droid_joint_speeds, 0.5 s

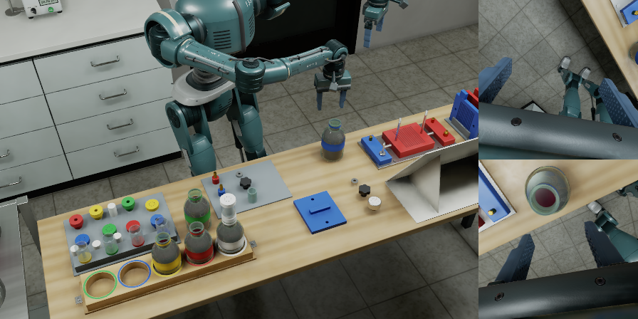R joints 86 -11 -93 68 87 -86 115, 427 142 999, 1 0 -100, -59 -81 -1, 64. L joints 105 84 -91 110 -84 102 -136, 371 420 1119, 1 0 -100, 29 -96 1, 110. Torso joints 471. Base. Camera 1334 -1057 2169, -55 47 -69, 68 73 -3

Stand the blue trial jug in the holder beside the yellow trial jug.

[-0.11, -0.02, -0.04, -0.30, -0.06, 0.08, -0.27, 0.42, 0.00, 0.00, 0.00, 0.00, 0.00, 0.00, 0.00, 0.00, 0.000, 0.000, 0.000, 0.000]
